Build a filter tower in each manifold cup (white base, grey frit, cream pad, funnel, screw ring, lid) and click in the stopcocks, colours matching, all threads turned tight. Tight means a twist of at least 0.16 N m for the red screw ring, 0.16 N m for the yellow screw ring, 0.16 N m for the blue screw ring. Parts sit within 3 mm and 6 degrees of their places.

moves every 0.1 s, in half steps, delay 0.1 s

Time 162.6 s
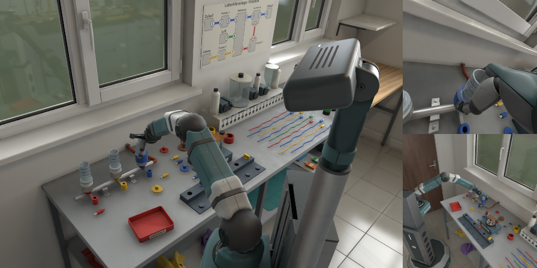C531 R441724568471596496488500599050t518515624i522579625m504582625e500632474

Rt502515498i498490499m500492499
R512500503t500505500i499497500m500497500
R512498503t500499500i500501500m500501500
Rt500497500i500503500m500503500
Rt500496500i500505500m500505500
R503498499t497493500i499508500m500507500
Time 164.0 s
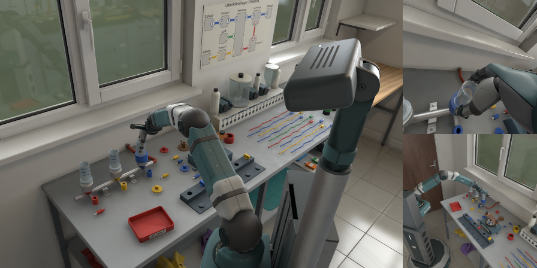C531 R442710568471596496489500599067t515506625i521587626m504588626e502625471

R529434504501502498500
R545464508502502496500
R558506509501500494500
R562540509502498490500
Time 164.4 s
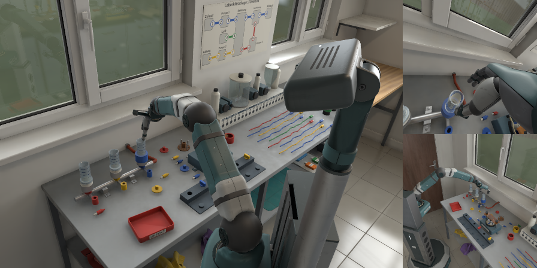C531 R448696569472596497489500599067t515506625i521587626m504588626e506618467

R567564511502494486500
R576572513504490482500
R580576513504488482500
R580574513505488480500
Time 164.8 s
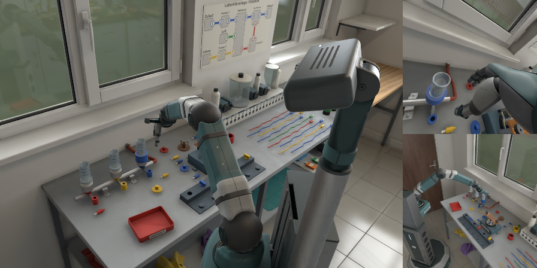C531 R462707571481598498485499599067t515506625i521587626m504588626e510619470

R580574513502488481500
R580574513501490483500
R578576512502494486500
R576572513501498489500
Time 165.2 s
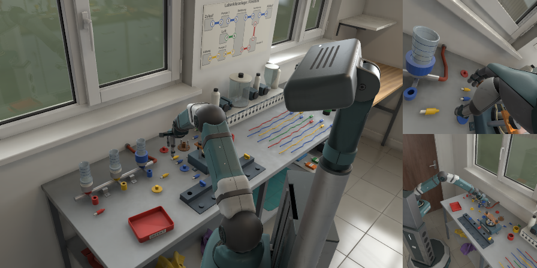C531 R479723574494600499477499597067t515506625i521587626m504588626e515624475

R561562511501500494500
R543550507502502496500
R525532503501502498500
R510516502
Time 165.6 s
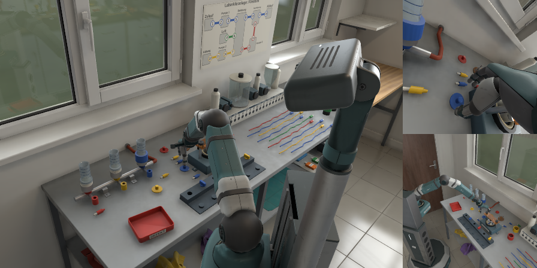C531 R491736576500600500477500597067t515506625i521587626m504588626e518631480

R502506501
R500502500
hold
hold
R500512500t500510500i500490500m500488500
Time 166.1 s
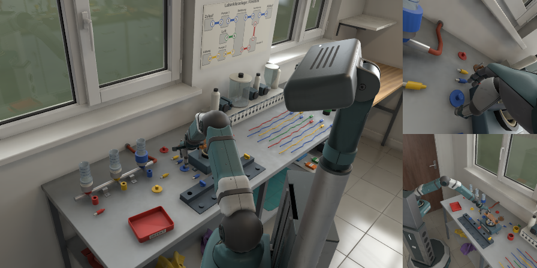C531 R493738576500600500477500597067t515506625i521587626m504588626e519632481

R498524499
R498534499t500510499i500490499m500488499
R500534500t500509499i500494499
R500526500t500503500i500495500
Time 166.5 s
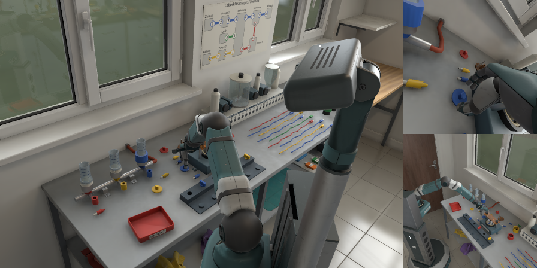C531 R492743576500600500477500597047t515515625i521577626m504576626e519635482

R500514500t500503500
Rt500501500i500499500
Rt501508499i500495499m500496500
Rt500503500i500497500m500499500
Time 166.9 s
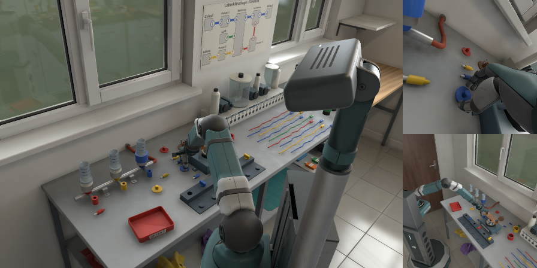C531 R492746576500600500477500597038t515520624i521573626m504573625e518637483

Rt501510499i499493499m500497500
Rt500502500i500496500m500496500
Rt500502500i500496500
Rt499501501i500497501m500496501
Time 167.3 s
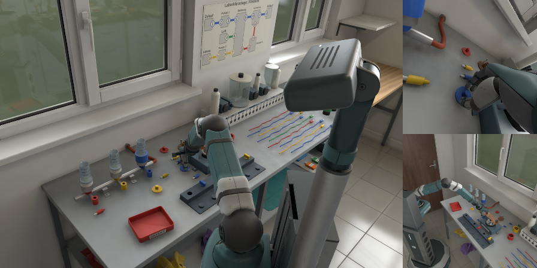C531 R492746576500600500477500597025t516528624i521566625m504569625e518637483

Ri500496500m500496500
Rt500503500i500495500m500495500
Rt500505500i500495500m500494500
Ri500495500m500495500
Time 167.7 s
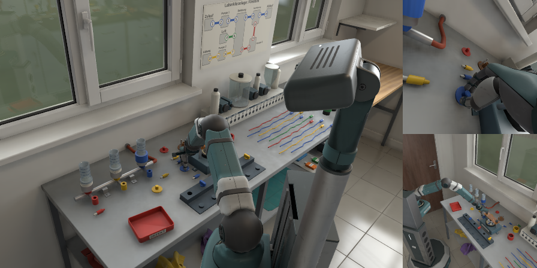C531 R492746576500600500477500597019t515529624i521562625m504564625e518637483

Rt500504500i500496500m500495500
Rt500505500i500497500m500496500
Rt500503499i500498499m500499499
Rt500507498i500495498m500499499
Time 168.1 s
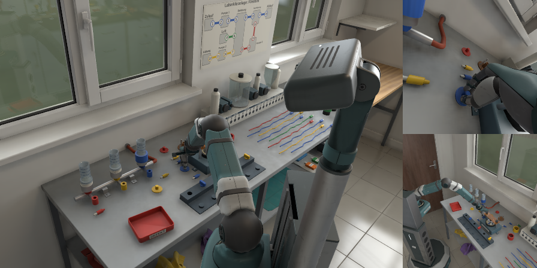C531 R492746576500600500477500597010t515533625i521558626m504558626e518637483

Rt501509497i499494498
R500498500m500498499
R500480500t501509498i499493498m501496499
R500458500i500492497
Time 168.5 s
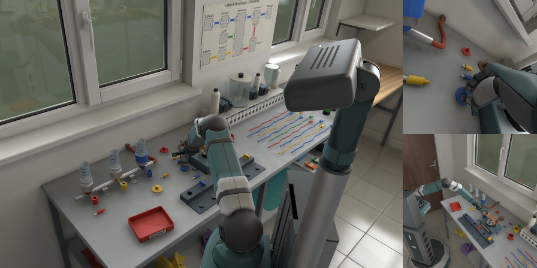C531 R492746576500600500477500597009t515534624i521557626m504558625e518637483

R500428500t501509497
R500406500t501510497
R500394500
R498392499t501511497
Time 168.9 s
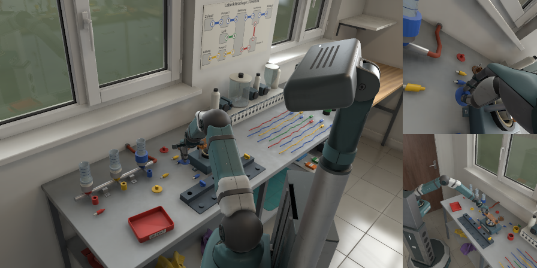C531 R492733576500600500477500597008t515534624i521556625m505557625e519629479

R495400497
R486410498500498500500
R463430494500494500500m500496498
R436448490500490500500t502512496i499492497
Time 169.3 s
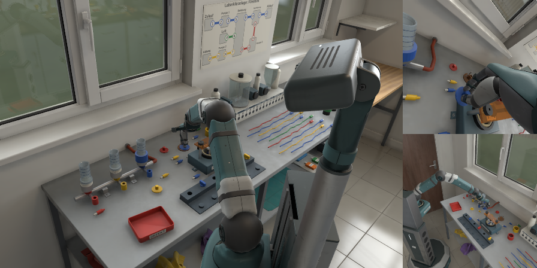C531 R491712576500600500476500597008t515534624i521556625m505558625e520618473

R414458487498486499500
R403460486498484499500
R399460484500484500500
R397462483500484500500
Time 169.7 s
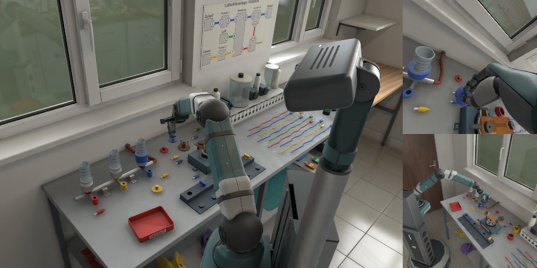C531 R475702573500600500468500595008t516534624i521556625m504557625e515617470

R396462483500484500500
R397464483500484500500
R410472485500488500500
R424486487501490503500
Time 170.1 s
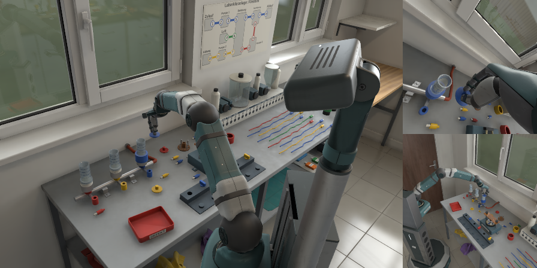C531 R455694570501600500457501590008t516534624i521556625m504557625e507619469

R443510489502492501500
R461526493500494500500
R481528498
R494516499
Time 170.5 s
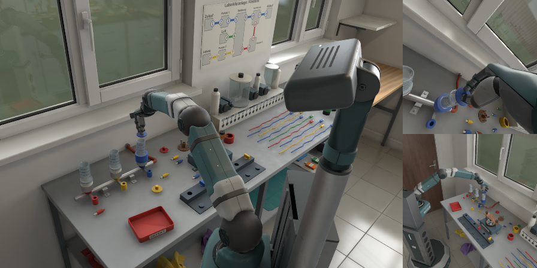C531 R442695568500600500451500587008t516534624i521556625m504557625e502624469

R499506497
hold
hold
hold
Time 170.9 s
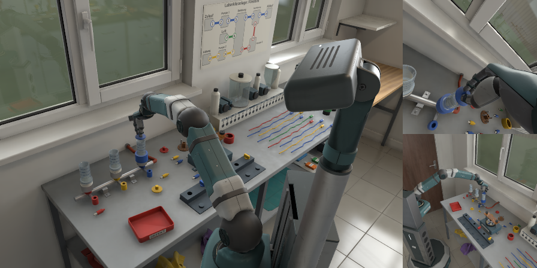C531 R442697568500600500451500587008t516534624i521556625m504557625e501624470

R501510503
R501518503
R499524502
R500520500
R501514498
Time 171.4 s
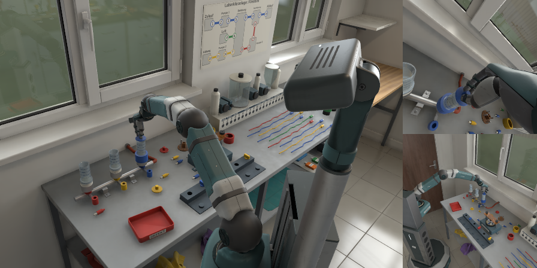C531 R442700568500600500451500587008t516534624i521556625m504557625e501626470

R500508500
R500504500
hold
hold
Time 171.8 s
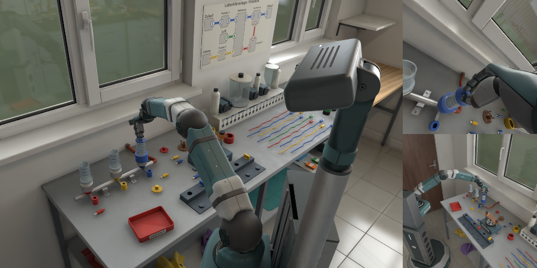C531 R442702568500600500451500587008t516534624i521556625m504557625e501626471

hold
R500502500t501506498i500496498m500498499
Rt499500500i500499500m500499500
Rt500498500i500502500m500502500
R500500500t500496500i500504500m500505500
Rt500491500i500512500m500512500
Rt500491500i500512500m500511500
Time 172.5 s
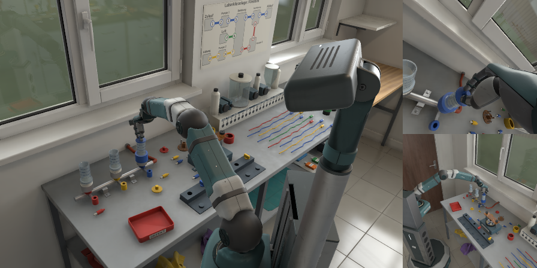C531 R442702568500600500451500587013t515531624i521558625m504559625e501626470

Rt500495500i500507500m500506500
Rt500499500
R500486500
R500468500
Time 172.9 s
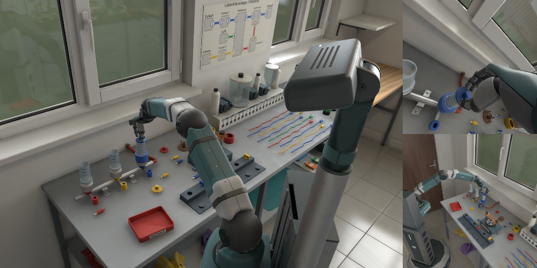C531 R442702568500600500451500587031t515524624i522569625m504569625e501626470

R501448494
R505438485
R511448467
R516470450500498500500
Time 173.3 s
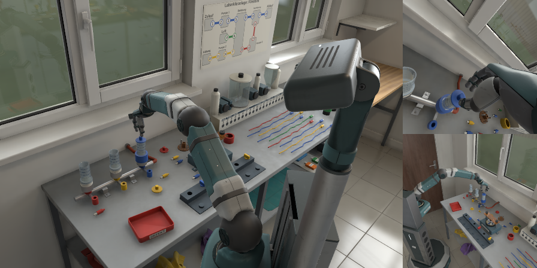C531 R442691566500600500451500587030t515524624i522569625m504569625e503619466

R522496429
R527514413500496500500
R528524405500496500500
R529528403498496499500
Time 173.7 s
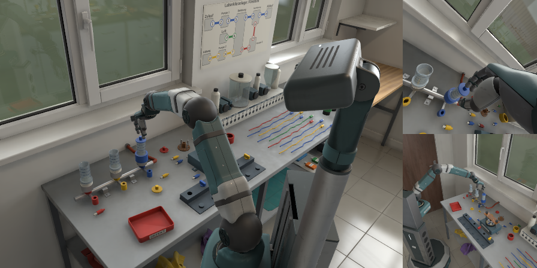C531 R447691551500600501449499586030t515524624i522569625m504569625e508606455

R529530403498496499500
R529530408498496499500
R523530427498496499500
R514534451
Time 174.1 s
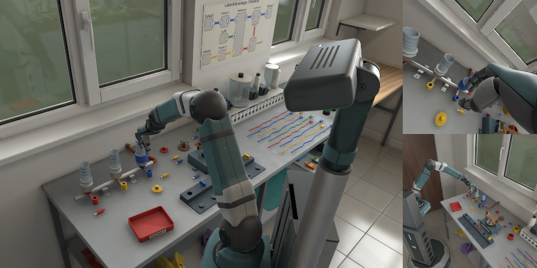C531 R453696534500600501447499585030t515524624i522569625m504569625e511599447

R506530477
R502520492
R501510498
hold
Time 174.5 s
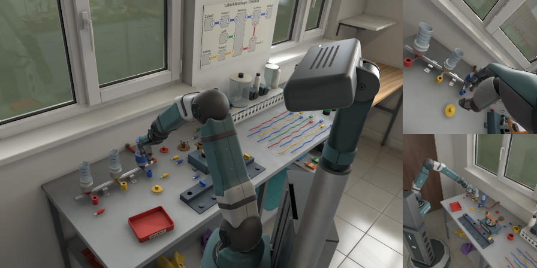C531 R455702527500600500446500584030t515524624i522569625m504569625e512597445

hold
hold
hold
B499500505
B497500513
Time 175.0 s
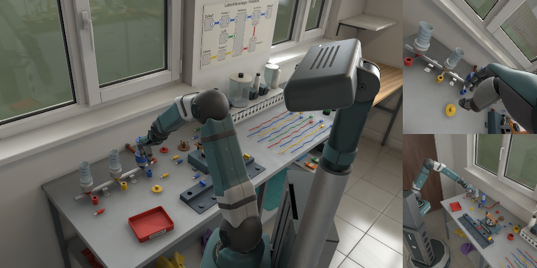C531 R455703527500600500446500584030t515524624i522569625m504569625e512598445

B495500522
R499498497 B493500530
B491500538
B489500546
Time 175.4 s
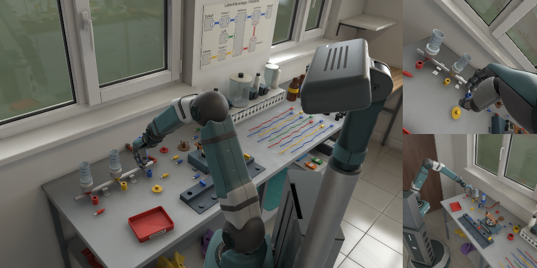C531 R449702520500600500441500580030t515524624i522569625m504569625e511598442

R500500500 B488499552
B486499559
R498500499500498500500 B485499564
B483499569
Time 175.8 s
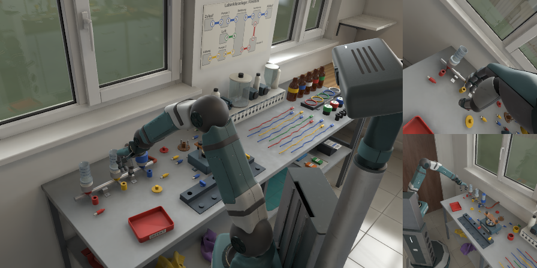C531 R437703502500600500429500570030t515524624i522569625m504569625e511598436

B482499575
B481499579
B481498582
B480498584
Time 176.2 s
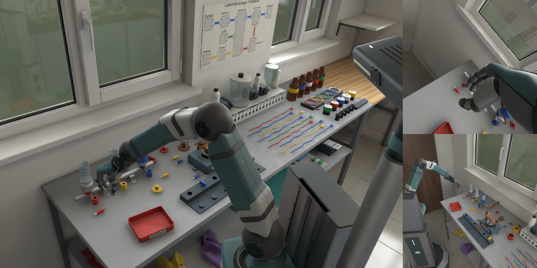C531 R426702474500600500415500552030t515524624i522569625m504569625e513598426

R501500498 B480498585
B479498586
B479498587
B480498585
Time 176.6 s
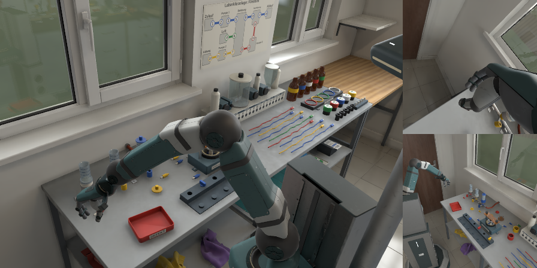C531 R421703441500600500404500529030t515524624i522569625m504569625e517598416

B481498583
R498500499 B481498581
B481498578
B482498574
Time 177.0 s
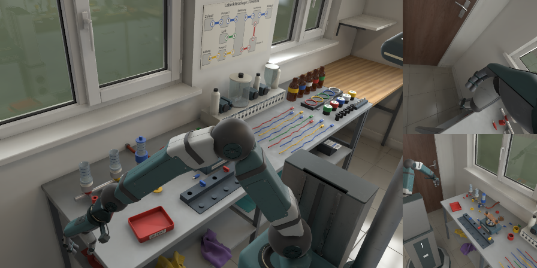C531 R425702408500600500400500505030t515524624i522569625m504569625e524598407

B484499569
R500502500500500500500 B485499564
R500500500 B486499558
B487499553
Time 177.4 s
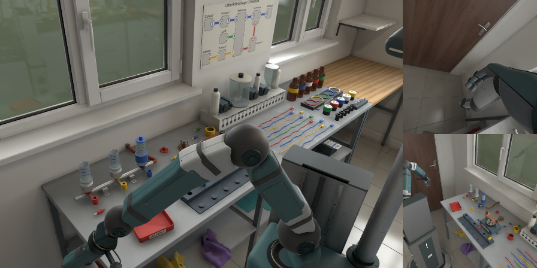C531 R433703383500600500401500486030t515524624i522569625m504569625e531598401

B490499545
R498502499 B492499538
R497502501 B493499530
R499500502 B495499522
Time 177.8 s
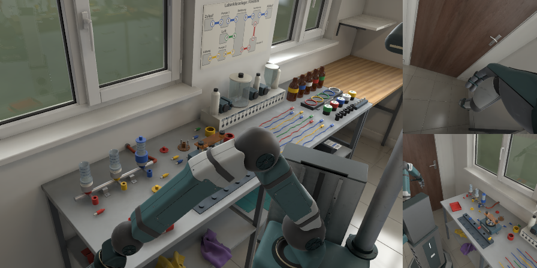C531 R441703368500600500404500473030t515524624i522569625m504569625e536598398

B497499513
R500500500 B498499505
B494499498
B485499490
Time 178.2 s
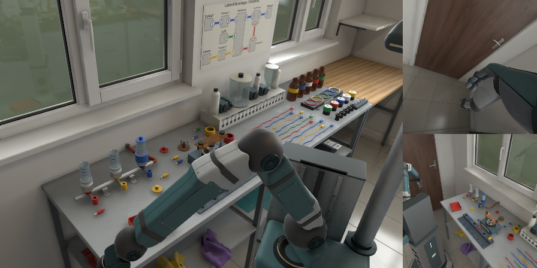C531 R443703365500600500404500470030t515524624i522569625m504569625e538598398

B473500481
B463500471
R500498504 B454501464
B446502459
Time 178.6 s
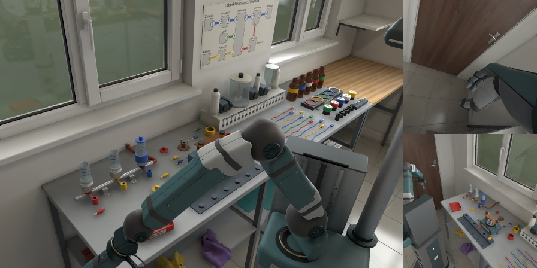C531 R446703382500600500403500475030t515524624i522569625m504569625e541598408

B439503454
R500498504 B434503453
B431504452
B429504451
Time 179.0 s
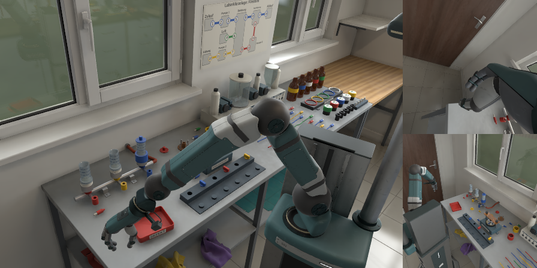C531 R453702423500600500401500486030t515524624i522569625m504569625e550598436

B429504452
B431504455
R501500498 B435504457
B440503462
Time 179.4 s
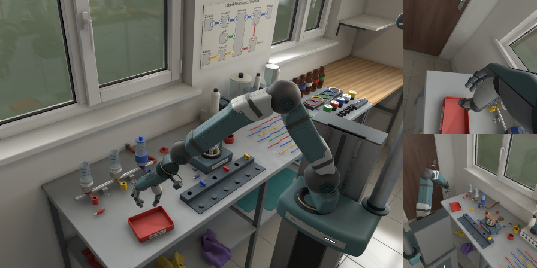C531 R467702468500600500400500500030t515524624i522569625m504569625e565598467

B447503468
B455502473
B464502479
R499502497500500500500 B474502486
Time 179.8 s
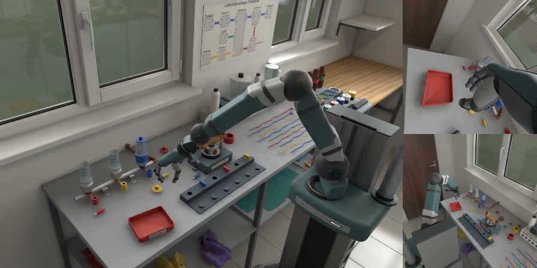C531 R481702498500600500400500510030t515524624i522569625m504569625e579598489

B485501492
B495501498
B500501494
R498500499 B503501485
